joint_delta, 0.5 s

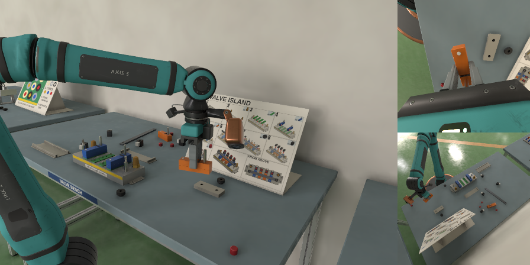R joints 51 -23 122 -1 81 35, 286 -278 143, 0 -1 -100, 100 8 0, 25. Camera -385 -568 469, 88 37 -31, 40 -92 4

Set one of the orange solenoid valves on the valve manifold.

R267427527504551483488
